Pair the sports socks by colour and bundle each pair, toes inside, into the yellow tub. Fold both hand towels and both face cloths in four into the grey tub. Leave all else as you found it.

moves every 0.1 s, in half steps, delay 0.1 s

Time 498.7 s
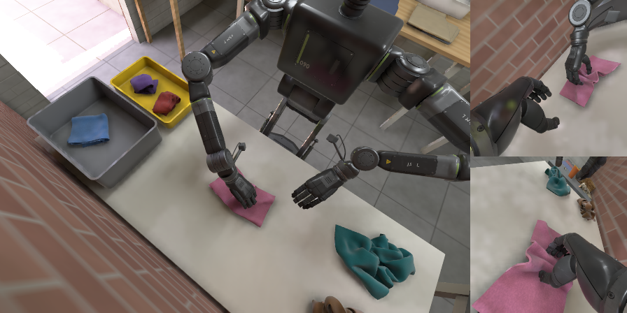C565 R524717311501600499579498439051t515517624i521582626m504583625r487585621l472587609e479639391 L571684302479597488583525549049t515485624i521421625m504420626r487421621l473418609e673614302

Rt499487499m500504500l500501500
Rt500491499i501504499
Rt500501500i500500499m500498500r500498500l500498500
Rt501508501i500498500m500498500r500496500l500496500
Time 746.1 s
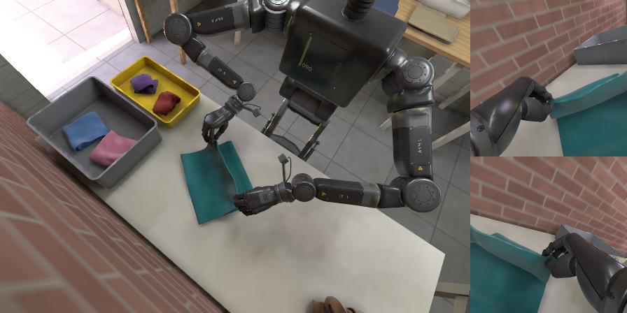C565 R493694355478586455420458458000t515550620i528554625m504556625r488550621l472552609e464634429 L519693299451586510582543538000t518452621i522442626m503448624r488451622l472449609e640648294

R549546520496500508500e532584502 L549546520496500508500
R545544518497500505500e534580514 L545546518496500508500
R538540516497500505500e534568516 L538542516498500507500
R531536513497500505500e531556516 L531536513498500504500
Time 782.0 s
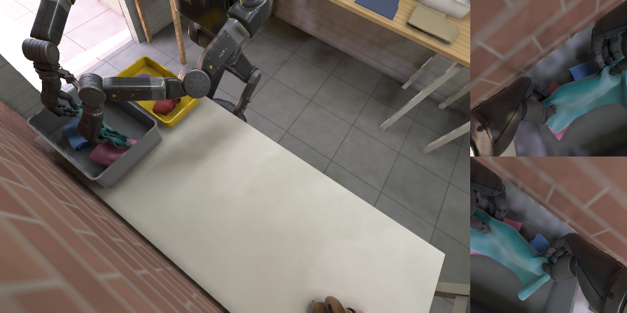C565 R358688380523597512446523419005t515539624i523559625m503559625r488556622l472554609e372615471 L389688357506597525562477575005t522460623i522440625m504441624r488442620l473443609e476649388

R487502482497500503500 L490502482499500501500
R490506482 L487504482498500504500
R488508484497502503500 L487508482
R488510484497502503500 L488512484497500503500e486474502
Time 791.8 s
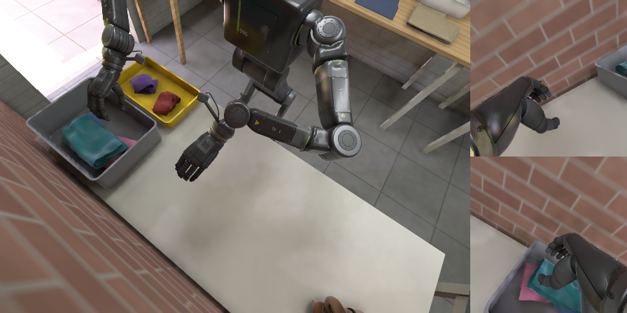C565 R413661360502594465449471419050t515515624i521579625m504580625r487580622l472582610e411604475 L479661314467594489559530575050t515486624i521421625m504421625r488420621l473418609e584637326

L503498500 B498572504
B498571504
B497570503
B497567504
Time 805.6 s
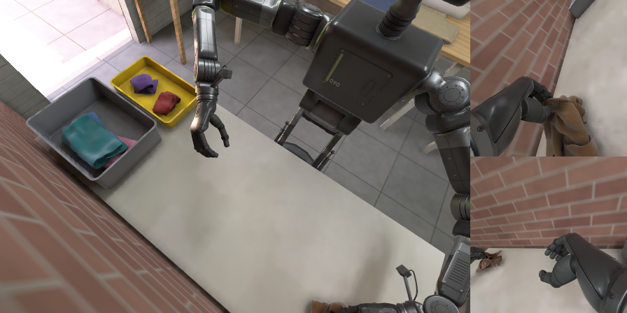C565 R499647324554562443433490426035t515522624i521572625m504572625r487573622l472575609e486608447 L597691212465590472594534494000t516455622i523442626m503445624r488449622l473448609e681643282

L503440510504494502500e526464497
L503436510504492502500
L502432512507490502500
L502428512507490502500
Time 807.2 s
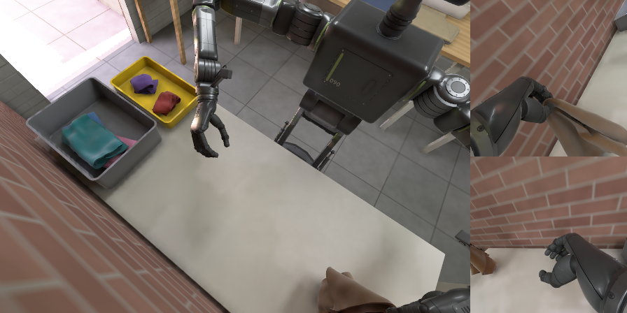C565 R499647324554562443433490426035t515522624i521572625m504572625r487573622l472575609e486608447 L597635225466591478587539529000t515455622i523442626m503445624r488449622l473448609e696619284

L490416542508484504500
L486420544508484504500
L486426547507484502500
L486430547507484502500
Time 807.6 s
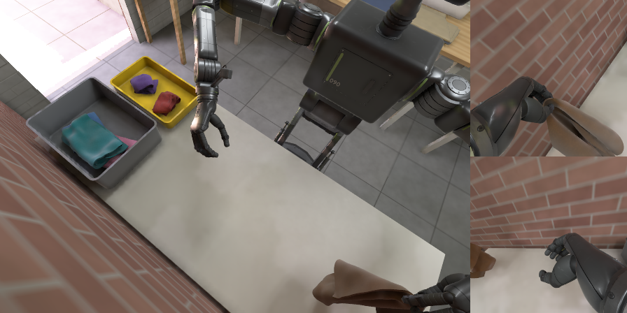C565 R499647324554562442433490426035t515522624i521572625m504572625r487573622l472575609e486608447 L595618233467592479582539541000t515455622i523442626m503444624r488449622l473448609e695614283

L485440545504484502500e484476490
L483450547501482502500e481476492
L484462544501482502500e481478492
L482472542503484500500
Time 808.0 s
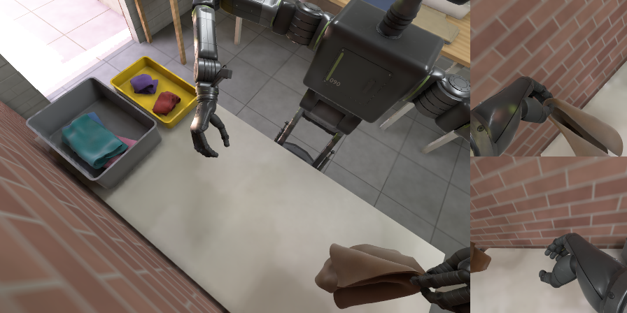C565 R499646324554562442433490426035t515522624i521572625m504572625r487573622l472575609e486608447 L592606242468592477576539552000t515455622i523442626m503444624r488449622l473448609e692610281

L482474542502484499500
L481478543502484499500
L478480543500484500500
L476482544500484500500
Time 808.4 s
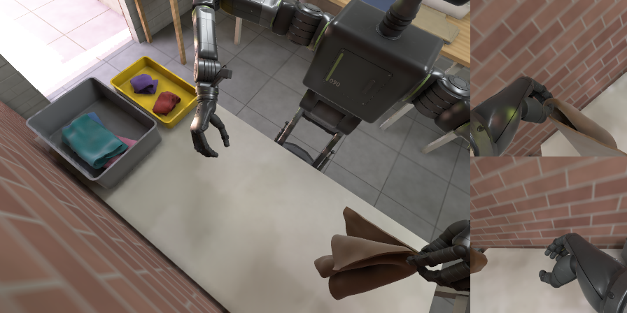C565 R499646324554562442433490426035t515522624i521572625m504572625r487573622l472575609e486608447 L588601251471592475569539561000t515455622i523442626m503444624r488449622l473448609e686606279

L476482544500484497500
L476484544500484497500
L475484546502484499500
L472484545502484499500
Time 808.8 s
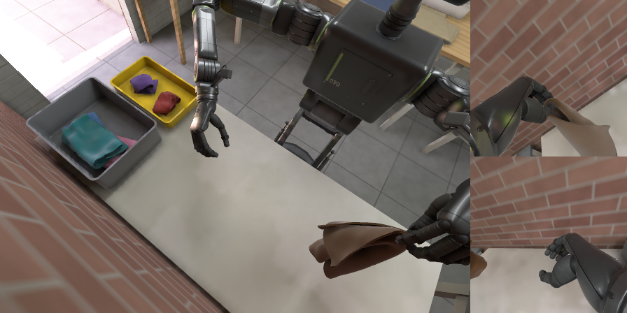C565 R499647324554562442433490426035t515522624i521572625m504572625r487573622l472575609e486608447 L582597259475593472562538569000t515455622i523442626m503444624r488449622l473448609e677601276

L472486545502486499500
L472490545502486499500
L472490545502486499500e438462503
L469492548503486498500e438458506
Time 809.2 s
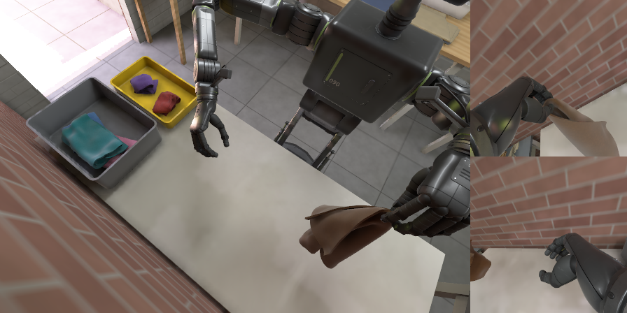C565 R499647324554562442433490426035t515522624i521572625m504572625r487573622l472575609e486608447 L576595268478593470554537575000t515455622i523442626m503444624r488449622l473448609e665595274

L468492546503486498500e443450512
L466494547502486499500e445446518
L473494540502488499500e457452519
L487498523e476474512
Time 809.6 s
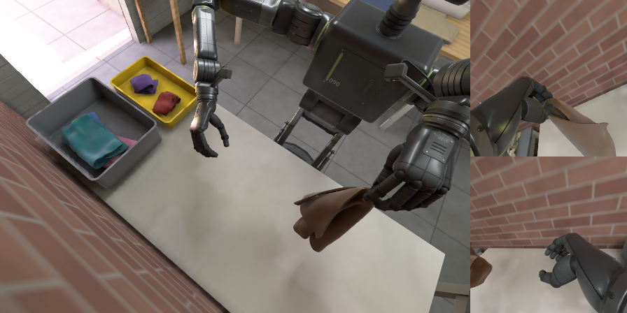C565 R499647324554562442433490426035t515522624i521572625m504572625r487573622l472575609e486608447 L569594278483594470546535581000t515455622i523442626m503444624r488449622l473448609e653585276

L499498506500498500500
L506498498
hold
hold
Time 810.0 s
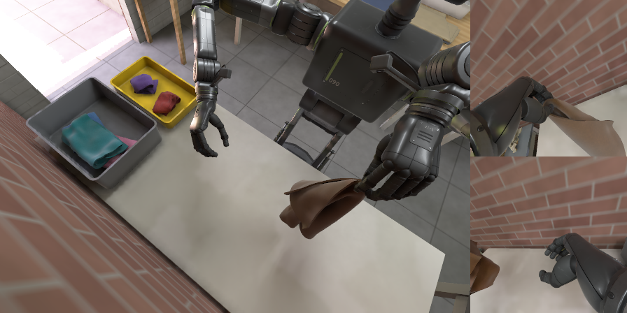C565 R499647324554562442433490426035t515522624i521572625m504572625r487573622l472575609e486608447 L567594281484594469544534583000t515455622i523442626m503444624r488449622l473448609e650582278

hold
L503498500
hold
hold
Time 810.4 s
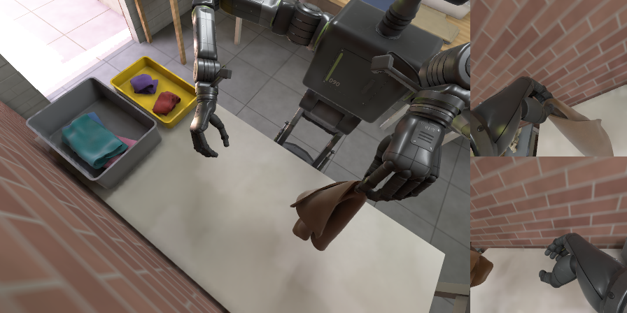C565 R499647324554562442433490426035t515522624i521572625m504572625r487573622l472575609e486608447 L567594281484594470544534583000t515455622i523442626m503444624r488449622l473448609e650582278

hold
hold
hold
hold
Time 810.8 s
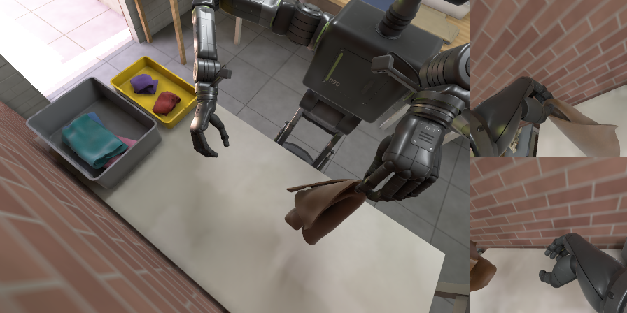C565 R499647324554562442433490426035t515522624i521572625m504572625r487573622l472575609e486608447 L567594281484594470544534583000t515455622i523442626m503444624r488449622l473448609e650582278

hold
hold
hold
hold
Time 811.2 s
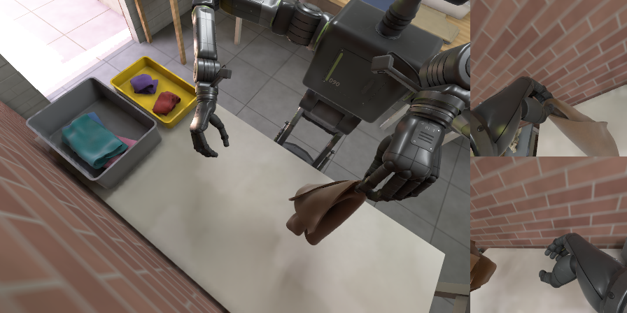C565 R499647324554562442433490426035t515522624i521572625m504572625r487573622l472575609e486608447 L567594281484594470544534583000t515455622i523442626m503444624r488449622l473448609e651582278

hold
hold
hold
hold
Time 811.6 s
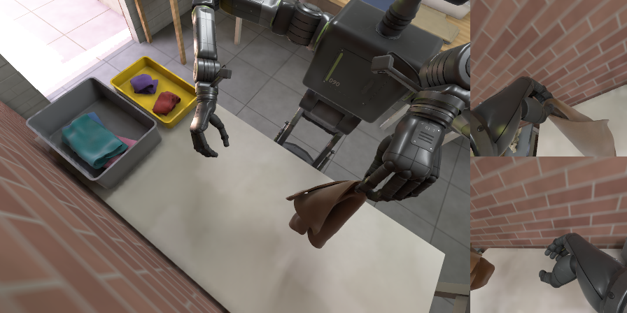C565 R499647324554562442433490426035t515522624i521572625m504572625r487573622l472575609e486608447 L567594281484594470544534583000t515455622i523442626m503444624r488449622l473448609e651582278

hold
hold
hold
hold
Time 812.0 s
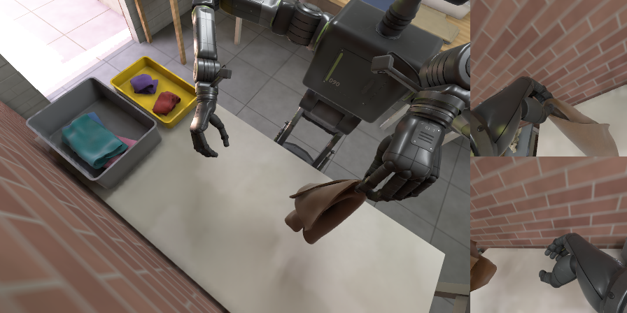C565 R499647324554562442433490426035t515522624i521572625m504572625r487573622l472575609e486608447 L567594281484594470544534583000t515455622i523442626m503444624r488449622l473448609e651582278

hold
hold
hold
hold
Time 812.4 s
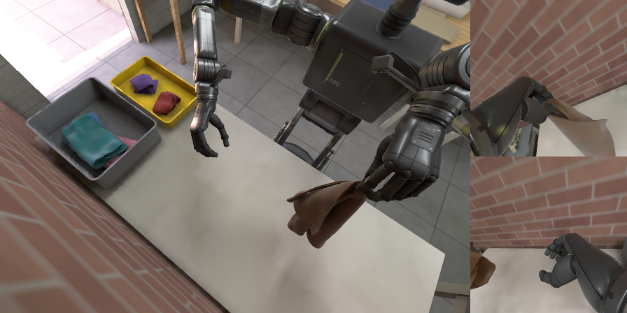C565 R499647324554562442433490426035t515522624i521572625m504572625r487573622l472575609e486608447 L567594281484594470544534583000t515455622i523442626m503444624r488449622l473448609e651582278

hold
hold
hold
hold
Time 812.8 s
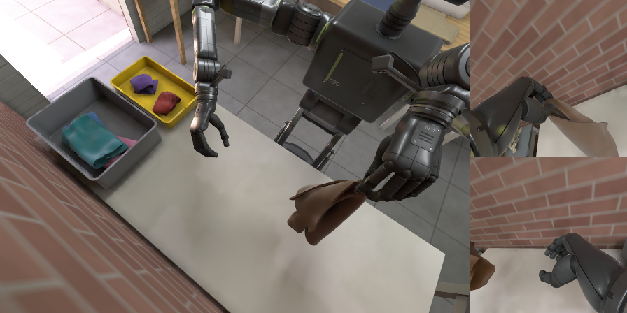C565 R499647324554562442433490426035t515522624i521572625m504572625r487573622l472575609e486608447 L567594281484594470544534583000t515455622i523442626m503444624r488449622l473448609e650582278

hold
hold
hold
hold
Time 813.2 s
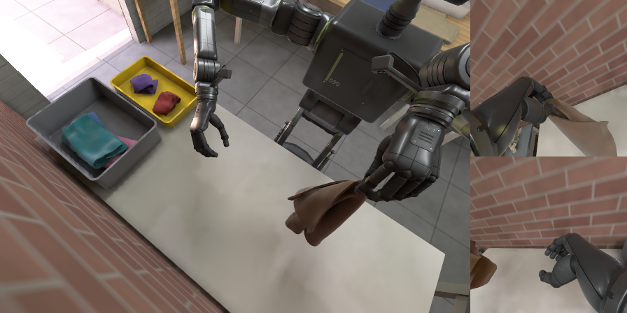C565 R499647324554562442433490426035t515522624i521572625m504572625r487573622l472575609e486608447 L567594281484594470544534583000t515455622i523442626m503444624r488449622l473448609e650582278

hold
hold
hold
hold
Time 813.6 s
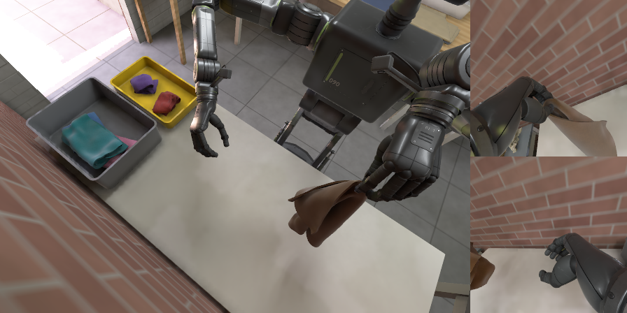C565 R499647324554562442433490426035t515522624i521572625m504572625r487573622l472575609e486608447 L567594281484594470544534583000t515455622i523442626m503444624r488449622l473448609e651582278

hold
hold
hold
hold
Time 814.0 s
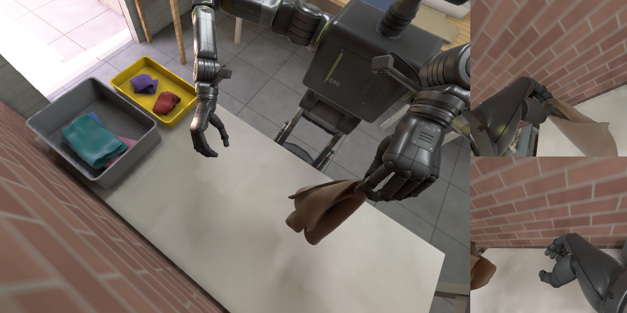C565 R499647324554562442433490426035t515522624i521572625m504572625r487573622l472575609e486608447 L567594281484594470544534583000t515455622i523442626m503444624r488449622l473448609e651582278

hold
hold
hold
hold
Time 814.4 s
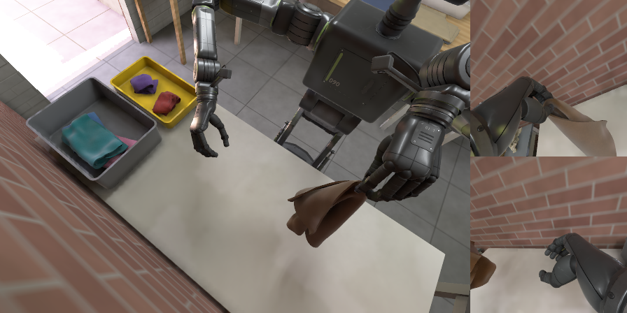C565 R499647324554562442433490426035t515522624i521572625m504572625r487573622l472575609e486608447 L567594281484594470544534583000t515455622i523442626m503444624r488449622l473448609e651582278

hold
hold
hold
hold
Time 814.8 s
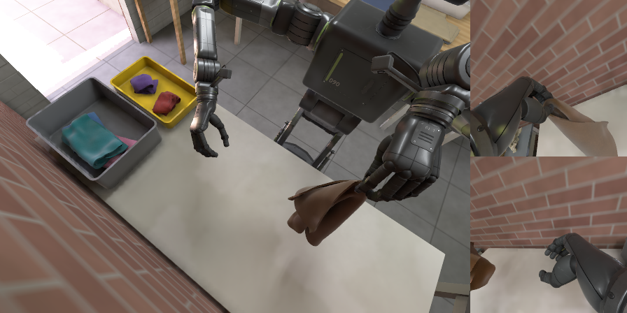C565 R499647324554562442433490426035t515522624i521572625m504572625r487573622l472575609e486608447 L567594281484594470544534583000t515455622i523442626m503444624r488449622l473448609e651582278

hold
hold
hold
hold
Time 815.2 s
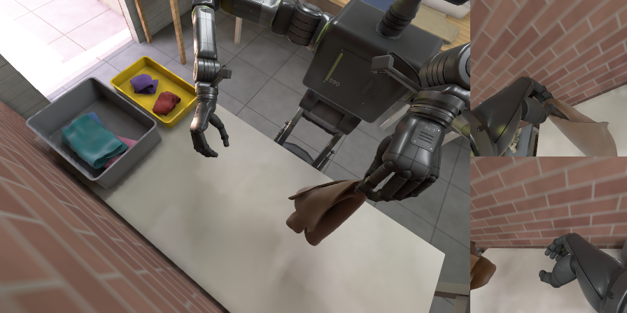C565 R499647324554562442433490426035t515522624i521572625m504572625r487573622l472575609e486608447 L567594281484594470544534583000t515455622i523442626m503444624r488449622l473448609e651582278

hold
hold
hold
hold
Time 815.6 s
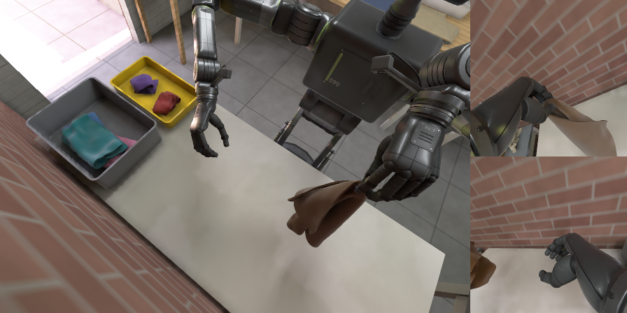C565 R499647324554562442433490426035t515522624i521572625m504572625r487573622l472575609e486608447 L567594281484594470544534583000t515455622i523442626m503444624r488449622l473448609e651582278

hold
hold
hold
hold
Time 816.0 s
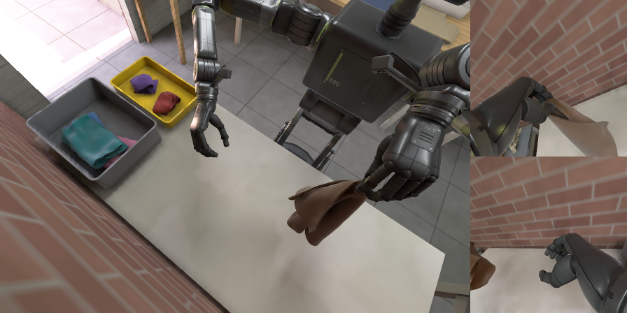C565 R499647324554562442433490426035t515522624i521572625m504572625r487573622l472575609e486608447 L567594281484594470544534583000t515455622i523442626m503444624r488449622l473448609e651582278

hold
R513496500499494506500 L503498500500508500500e517494502
R523496500497490512500r500499500l501499500 L503498500500516500500e532492502
R528496500495488517500i500499500 L504498499500520500500
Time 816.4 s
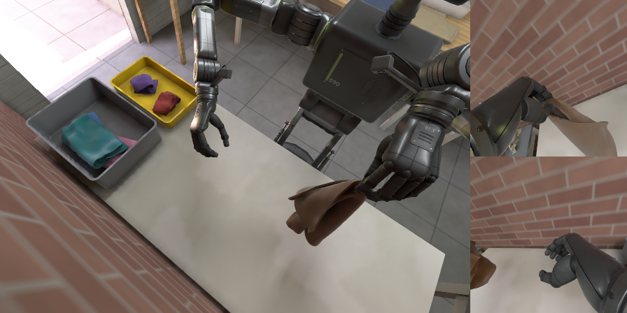C565 R500647325554562443434489426035t515522624i521572625m504572625r487573622l472575609e486608447 L567594281483594470546534582000t515455622i523442626m503444624r488449622l473448609e652582278

R530496502495488517500 L504498499501520502500
R528496500495488517500 L502498499501520502500
R527498499495486517500 L502498499500520500500
R526498500495486519500m500499500 L502498499500520500500
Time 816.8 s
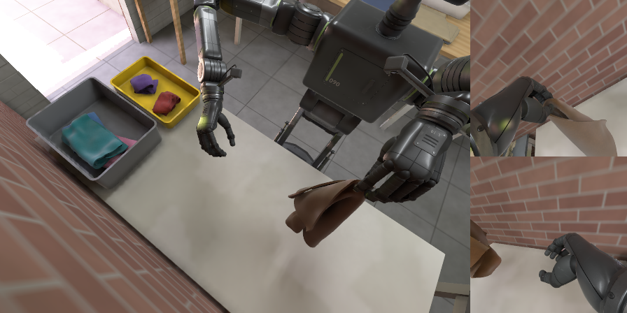C565 R505646325551567445443479421034t515522624i521571625m504572625r487572622l473574609e486608447 L567594281479594473557534575000t515455622i523442626m503444624r488449622l473448609e657583277

R527498502493486521500 L502498499501520502500
R528496500493486521500 L500498500501520502500
R528496500495486522500l500499500 L502498499500520500500
R527496499493486523500t500504500i500498500m500499500 L502498499500520500500
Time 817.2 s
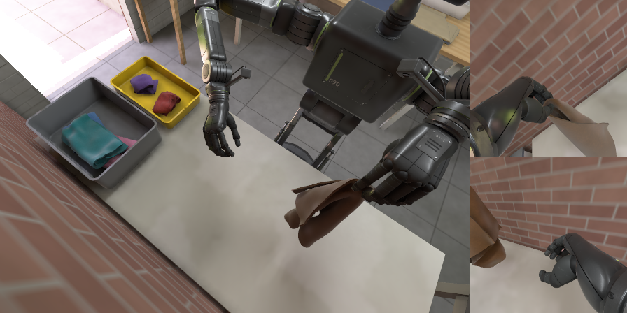C565 R510646325547571447455468417034t515522624i521571625m504571625r487572622l473574609e486609447 L566594280475594476567534566000t515455622i523442626m503444624r488449622l473448609e661587276

R527498499493486523500t500501500i500499500 L502498499500520500500e517510499
R527498499492486525500 L499498498501518502500
R528498500492484525500r500499500 L500498500501518502500
R527498502492484525500 L502498499500518500500
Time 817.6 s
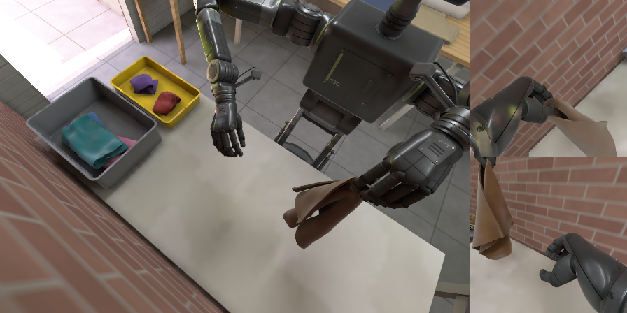C565 R515646325539576448470457415031t515524624i521570625m504570625r487572622l473573609e486609446 L565594280472594480576534556000t515455622i523442626m503444624r488449622l473448609e664589276

R527498502490484526500 L500498500500520500500
R528498500488484527500 L500498500500518500500
R527498499490484529500 L502498499500518500500
R527498499490484529500 L500498500500518500500
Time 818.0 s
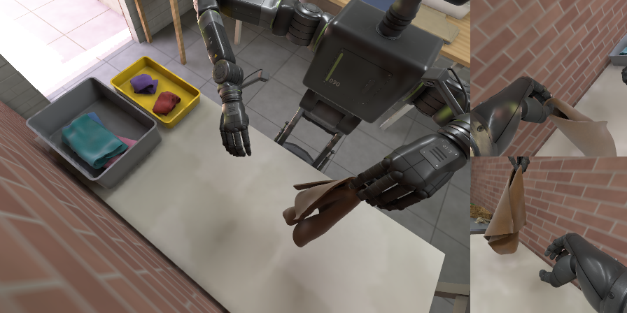C565 R520646325531578446489446416032t515523624i521570625m504570625r487571622l473573609e486611445 L565594280470594484583534545000t515455622i523442626m503444624r488449622l473448609e667592275

R527498499488484527500 L499498498501518502500
R526498500488484527500 L499496498500518503500
R526498500487484528500r500499500l500499500 L502498499500518503500
R526498500487484528500t500505500i500498500m500499500 L500498500500518500500
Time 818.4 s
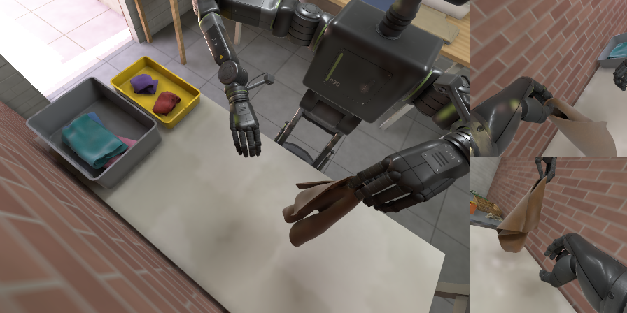C565 R525646325521579442510439421032t515523624i521570625m504570625r487571622l473573609e485612444 L564594280468594488588534534000t516455622i523442626m503445624r488449622l473448609e668595275

R526500500487484528500t500499500i500501500m500501500 L500496500500518500500
R526498500485484530500t500499500i500499500m500499500 L498498501500516500500
R526500500485484530500t500499500 L499498498500516500500e504506499
R526500500485484530500i500499500 L500498500500516500500
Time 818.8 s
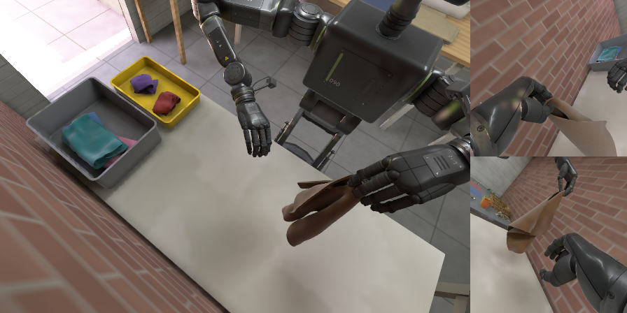C565 R529646325512576436532436430031t515524624i521570625m504570625r487570622l473572609e485614443 L564594280466594492591535522000t516455622i523442626m503445624r488449622l473448609e668597274

R526500500484486528500 L500498500500518500500
R526500500484486528500 L500498500500516500500
R524500498484486528500 L500498500500516500500
R524500498484486528500 L500498500500516500500
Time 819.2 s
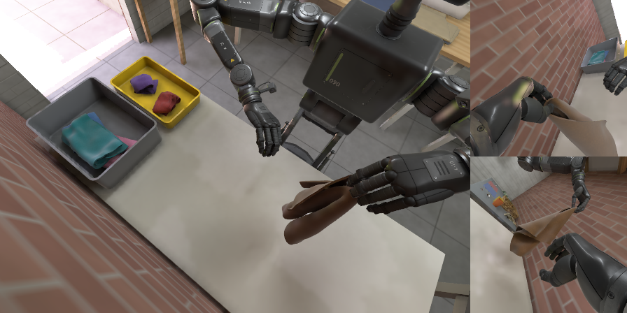C565 R534647324504570428552437442030t515524624i521569625m504569625r487570622l473572609e484617441 L564594280466594496593534511000t516455622i523442626m503445624r488449622l473448609e668599274

R524502498484486528500l500499500 L500498500500516500500
R523502500483486527500 L499498498501516502500
R523500500483486527500 L500498500501516502500
R523500500483486527500 L498498501500516500500
